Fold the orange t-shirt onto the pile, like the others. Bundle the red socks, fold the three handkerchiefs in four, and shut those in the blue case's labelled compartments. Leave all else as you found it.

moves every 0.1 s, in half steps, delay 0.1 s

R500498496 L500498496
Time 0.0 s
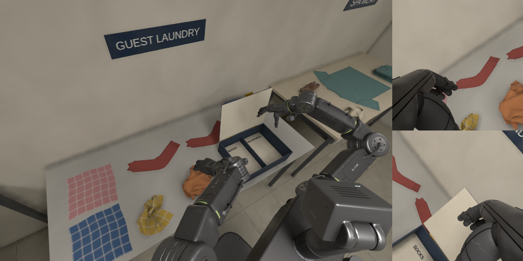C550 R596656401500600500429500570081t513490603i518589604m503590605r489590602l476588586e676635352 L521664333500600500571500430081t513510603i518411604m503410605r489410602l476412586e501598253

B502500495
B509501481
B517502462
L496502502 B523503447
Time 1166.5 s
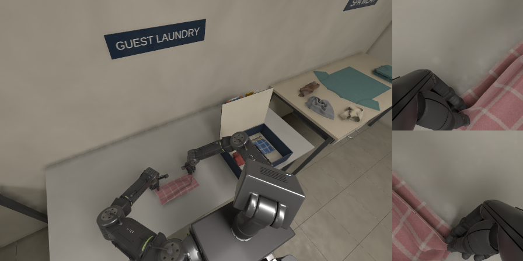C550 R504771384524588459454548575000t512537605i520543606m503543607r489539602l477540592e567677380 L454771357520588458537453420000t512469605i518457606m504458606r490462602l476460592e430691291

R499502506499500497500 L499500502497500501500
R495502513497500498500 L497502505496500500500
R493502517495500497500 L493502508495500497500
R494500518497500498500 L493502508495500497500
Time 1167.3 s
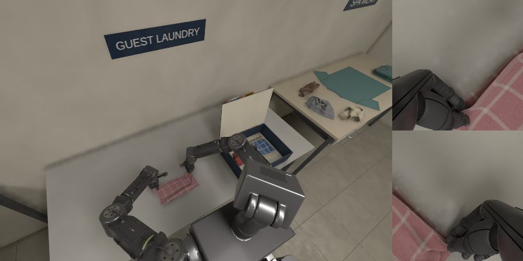C550 R503771387526586457455551574000t512537605i520542606m503544607r489539602l477540592e564679379 L453772359521587455536450421000t512469605i518457606m504458606r490462602l476460592e432692293

R504500500500500500500
R502500504503500502500t502511496i498493497m500495497r500501500l500501500 L499500502505500503500t501486496i499508497m500504498r500498500l500499500
R499500509512500507500t501500499i499503500m500504499r500508501l497508501 L497500505512500507500t501496498i500498500m499495500r499490501l498492501
R496500514521500512500t501485500i499514501m500516500r500520501l498519501e498486503 L493498508522500510500t501509499i500486500m500485500r499481501l499481501
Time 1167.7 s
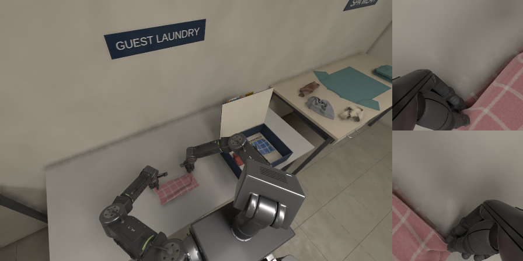C550 R502772388525587458454548575000t512537605i519543606m503544607r489540602l476541592e565679379 L453772359520588457537453420000t512469606i519456606m503457606r489460602l476458592e432692293

R495500516526500515500t501479500i499518501m501518499r499523501l500523500e504488505 L492498509527500513500t500515499i500482500m500482500r499481500l500479500
R494498515529500517500t501479499i499518499m501514499r500517500l502516499e511498504 L492498514530500515500t500517500i499482499m501486499r501487499
R495498513529500517500t500488499i499510499r501508499l502508499e521512503 L494500515530500515500t500510500i499490499m500491499r501491499
R494500515528500519500t500496499i499504499l501503499e515514502 L494500515531500514500t500504500l501496499
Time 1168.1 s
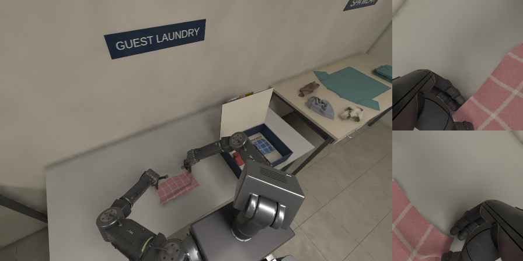C550 R501772391518594472451533581031t513518605i518561606m504561606r489562603l476562592e566677380 L451772362513595470540468414029t513482605i518439605m504441606r489442602l476439592e430692290

R492502514527500518500e512514500 L494500515530500513500r500496500
R492502514525500517500 L494500515525500512500l501498500
R493500512521500515500 L495500513523500511500
R497500510518500513500 L495502509518500508500
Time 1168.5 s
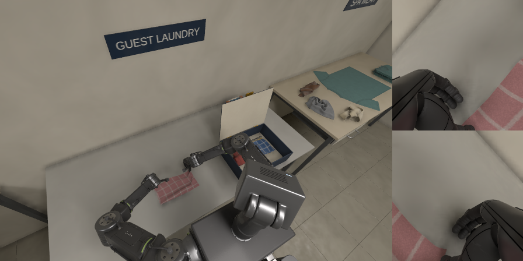C550 R499772395507599489448513585034t513516604i517563605m504562605r490563603l477564592e569680380 L449772366505599488542487410034t513484605i518437605m503438605r489437602l477435592e429694286

L498502503513500505500
hold
R501500498
R501500498
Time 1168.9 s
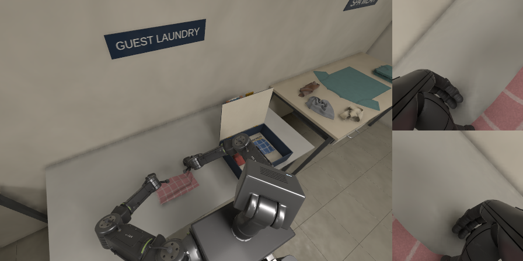C550 R499773396504600494448507585034t513516604i517563605m504562605r490563603l477564592e570681380 L449773367503600494542494409034t513484605i518437605m503438605r489437602l477435592e429695284

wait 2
R504480498502500501500t500495500i500505500m500506500r500506500l500506500 L499480497502500501500
R505462496503498502500t500489500i500510500m500511500r500511500l500511500 L497460494503502502500
R507448495505492503500t500488500i500511500m500512500r500512500l501510500e516466512 L493448489505506503500
R509448492505482503500l501505500e522458513 L490446485505514503500
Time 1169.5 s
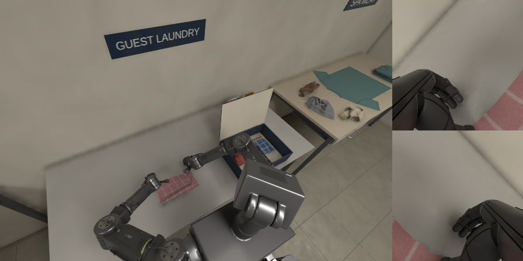C550 R499769396503600495448506585047t513510604i517569605m504569605r490570603l476573592e572678381 L448769366502600495541495409034t513484605i518437605m503438605r489437602l477435592e427693282

R512452491503472502500l501501500 L485452482503522502500
R513458489500464500500l500501500 L482458480503526499500
R513464489500462500500 L478462478503530499500
R514466487500460500500e533474507 L477466475503530499500
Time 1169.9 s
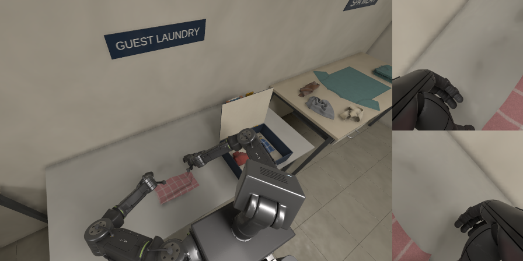C550 R500761394503600497436504577058t513504604i517574605m504575605r490575603l477575592e576672383 L446761364501600498532497405034t513484605i518437605m503438605r489437602l477435592e424689278

R514466487500460500500e534480506 L476468474502530501500
R515468486498460499500 L478468474502530501500
R514468487497460501500e530474504 L477466475502530501500
R515470486497460501500e529478503 L477468475502530501500
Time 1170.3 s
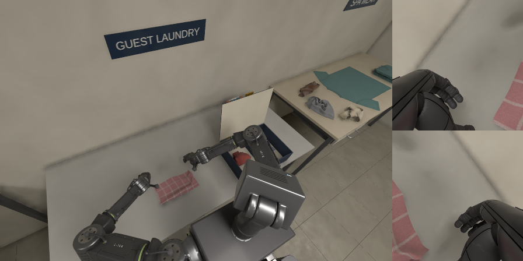C550 R502756393504600498419504559059t513504604i517574605m504575605r490575603l477576591e582668384 L442756360500600499514499401034t513484605i518437605m503438605r489437602l477435592e421682271

R514468487499460502500e524478502 L477468475502530501500
R512470486500460500500e520476502 L480470475500530500500e490462478
R512474486501460498500e513476501 L480472475501530498500e491464483
R510478487501460498500e507476500 L479472476501530498500e495474493
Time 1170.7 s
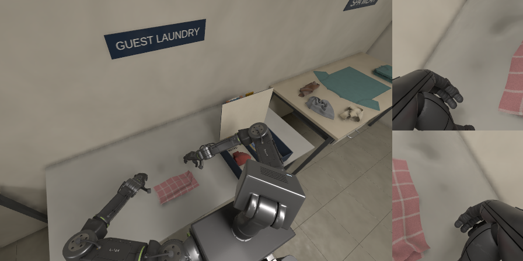C550 R505750390504600499407504537059t513504604i517574605m504575605r490575603l477576591e587664384 L437751355499600500495500400034t513484605i518437605m503438605r489437602l477435592e418676266

R510482487503460499500e503478499 L481474477500528500500e496476484
R510484487503462499500e500480500 L481476477500528500500e497486489
R510486487505462499500e500484500 L482478476500528500500e497484485
R507488488505462499500e504494500 L482478476500528500500e498492483
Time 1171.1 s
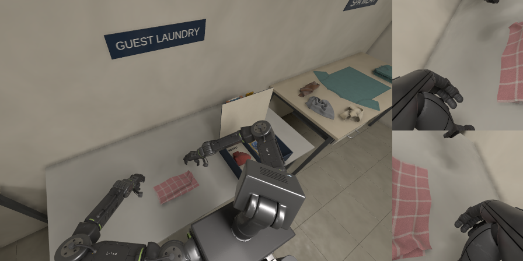C550 R506747388504600501401504514059t513504604i517574605m504575605r490575603l477576591e589660384 L433746352500600500477500403034t513484605i518437605m503438605r489437602l477435592e417671262

R507488488505460499500e512508500 L484476477500528500500
R508488486503460499500e516520500 L483478478500528500500
R508488486503458499500 L483478478500528500500
R508488486504460500500 L484478479500528500500
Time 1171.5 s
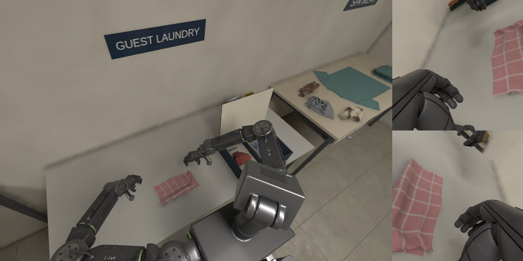C550 R507745386505600506401505488059t513504604i517574605m504575605r490575603l477576591e592661384 L429742347500600500459500409034t513484605i518437605m503438605r489437602l477435592e417670258

R507488488505460499500 L484478479500528500500
R507490488505460499500 L484480479500526500500
R506490490504466498500 L485482482500522500500
R508492491503474499500 L488484484500518500500
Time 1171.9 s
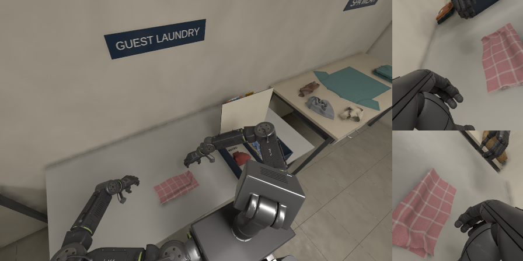C550 R508743385504599510406507467059t513504604i517574605m504575605r490575603l477576591e593663384 L427739344500600501446501416034t513484605i518437605m503438605r489437602l477435592e417670256

hold
R504496498500494500500
R501498498500498500500
hold
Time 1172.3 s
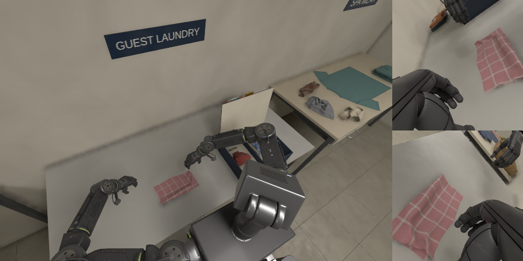C550 R509742384503599511410507456059t513504604i517574605m504575605r490575603l477576591e594664384 L425737342500600501440501420034t513484605i518437605m503438605r489437602l477435592e417669255

hold
R491508488
R478518478497500501500
R465528468
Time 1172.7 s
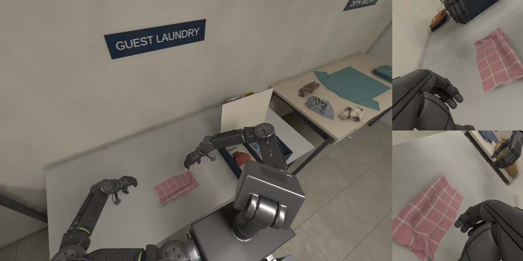C550 R507743383503599511411507456059t513504604i517574605m504575605r490575603l477576591e592665384 L425737342500600501440501420034t513484605i518437605m503438605r489437602l477435592e417669255

R458532462495498501500e447522499
R451536458494498503500
R448538454494498503500
R448540454494498503500
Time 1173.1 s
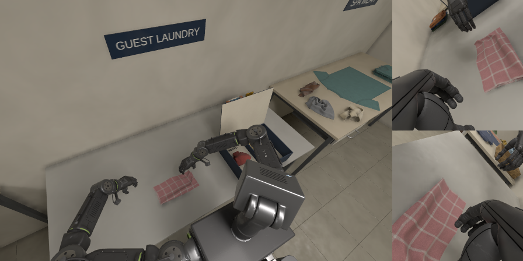C550 R498750376502600507411505455059t513504604i517574605m504575605r490575603l477576591e582670384 L425737342500600501440501420034t513484605i518437605m503438605r489437602l477435592e417670255

R448544454494498503500
R452548456495498501500
R458554457495498501500e444542481
R463556460e450544478
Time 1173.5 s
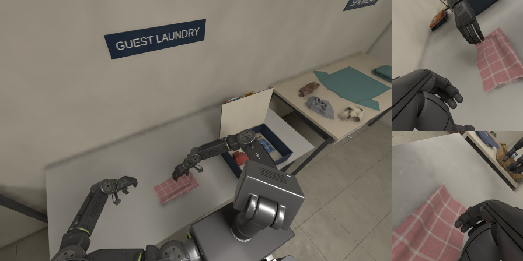C550 R489758368501600503412503453059t513504604i517574605m504575605r490575603l477576591e572677381 L425737342500600501440501420034t513484605i518437605m503438605r489437602l477435592e417670255

R467556465496500502500e456548477
R472550468496500502500
R478542474
R488526484
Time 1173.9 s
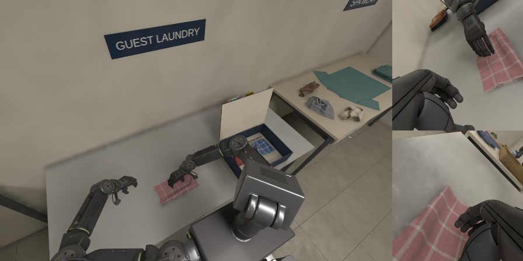C550 R483768362501600500412501453059t513504604i517574605m504575605r490575603l477576591e565685377 L425737342500600501440501420034t513484605i518437605m503438605r489437602l477435592e417669255

hold
R502502497
hold
hold
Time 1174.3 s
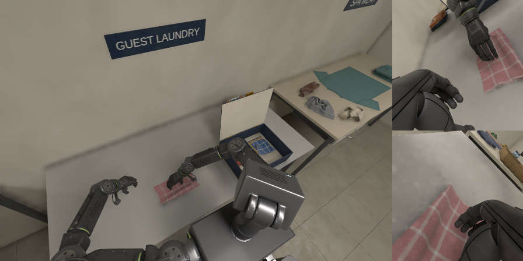C550 R482770361500600500412501453059t513504604i517574605m504575605r490575603l477576591e565686377 L425737342500600501440501420034t513484605i518437605m503438605r489437602l477435592e417669255

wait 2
R503502499
R503506499
R503512499
R503516499
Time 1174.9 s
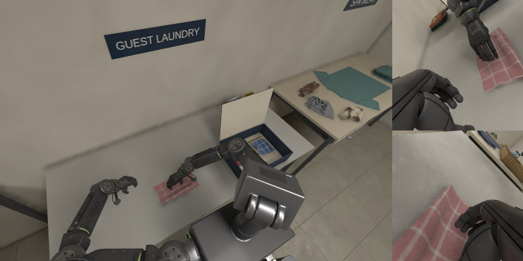C550 R482770361500600500412501453059t513504604i517574605m504575605r490575603l477576591e564687377 L425737342500600501440501420034t513484605i518437605m503438605r489437602l477435592e417669255

R504518500
R504518500
R503514499
R503512499
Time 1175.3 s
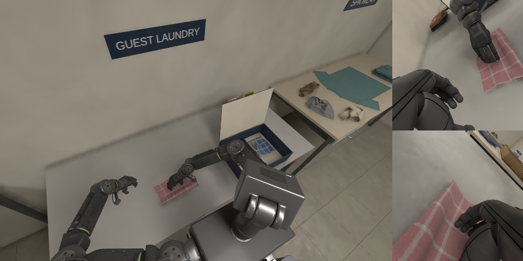C550 R482773362500600500412501453059t513504604i517574605m504575605r490575603l477576591e564689375 L425737342500600501440501420034t513484605i518437605m503438605r489437602l477435592e417669255

hold
Rm499500500
hold
Rm499500501
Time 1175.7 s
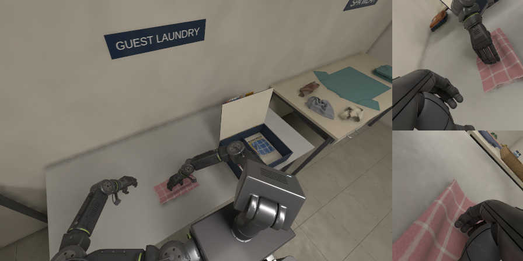C550 R482774362500600500412500453058t513504604i517574605m504574605r490575603l477576591e564691375 L425737342500600501440501420034t513484605i518437605m503438605r489437602l477435592e417669255

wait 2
Rt500507500i500495500m500495500r500496500l500495500
Rl500495500
Rr500496500l500496500
Rt500506500i500495500m500495500r500496500l499500499
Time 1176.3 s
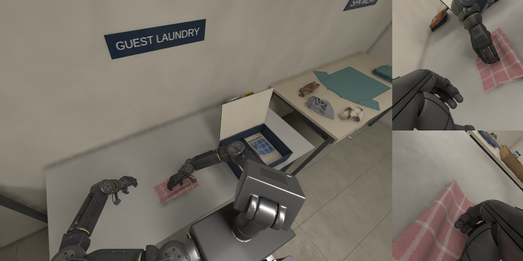C550 R482774362499600500412500453053t513507604i517572605m504572605r490573603l478571593e564691375 L425737342500600501440501420034t513484605i518437605m503438605r489437602l477435592e417670255

Rt500505500i500495500r500496500l499502498
Rt500505500i500495500m500495500r500495500
Rt500504500i501495500r500495500
Rt500504500i501495500m500496500r500495500l500498499
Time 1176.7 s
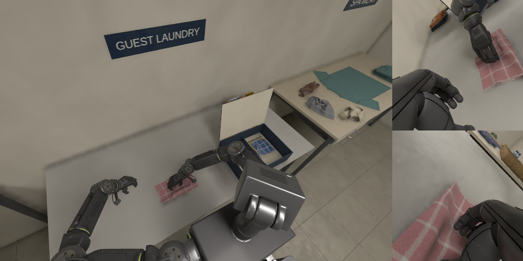C550 R482774362500600500412500453044t513512604i517569605m504568605r490568603l477569592e564691375 L425737342500600501440501420034t513484605i518437605m503438605r489437602l477435592e417670255

Rt500504500i500495500m500496500r500494500l500495500
Rt500504500i500495500m500496500r500494500l500494500
Rt500504500i500495500m500496500r500494500l500494500
Ri500495500m500496500r500494500l500494500
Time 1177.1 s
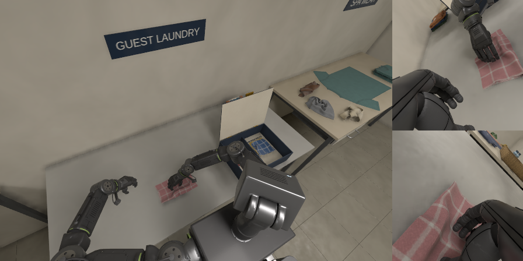C550 R482774362500600500412500453037t513515604i517565605m504563605r490561603l477566592e564691375 L425737342500600501440501420034t513484605i518437605m503438605r489437602l477435592e417669255

Rt500504500m500496500r500494500l500494500
Rt500504500i500496500m500496500r500494500l500495500
Rt500504500i500496500m500496500r500494500l500495500
Rt500504500i500496500m500496500r500494499l500495500
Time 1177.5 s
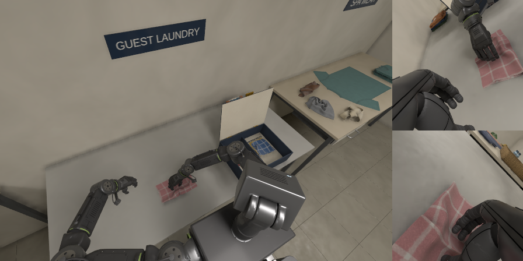C550 R482774362500600500412500453030t513518604i517561605m504558605r490553603l477558591e564691375 L425737342500600501440501420034t513484605i518437605m503438605r489437602l477435592e417669255

Rt500504500i500496500m500496500r500494499l500495500
Rt500505500i500496500m500496500r500494500l500495500
Rt500505500i500496500m500496500l500495500
Rt500505500i500496500m500496500r500495500l500495500
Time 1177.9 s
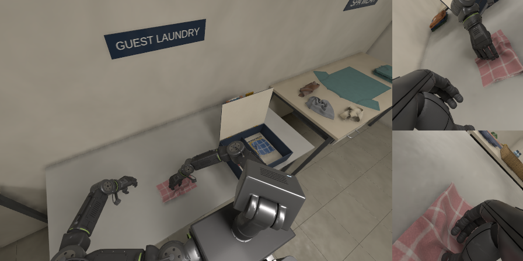C550 R482774362500600500412500453023t513520604i517558605m504554605r490547602l477553592e564690375 L425737342500600501440501420034t513484605i518437605m503438605r489437602l477435592e417669255

Rt500505500i500496500m500496500r500494500l500495500
Rt500506500i500496500m500496500l500495500
Rt500506500i500496500m500496500r500495500l500495500
Rt500507499i500495500m500496500l500495500
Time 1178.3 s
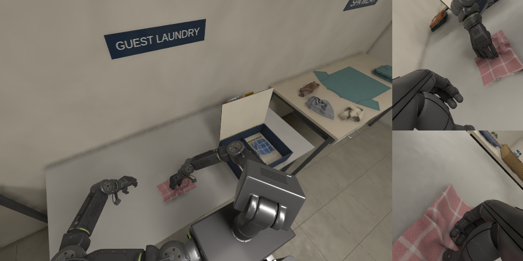C550 R482774362500600501412501453016t512523605i517555605m504550605r490541603l476547592e564690375 L425737342500600501440501420034t513484605i518437605m503438605r489437602l477435592e417669255

Rt500503499i500495500m500496500l501495500
Ri500495500m500496500l501496500
Ri500494500m500496501
Ri500494500m500496500
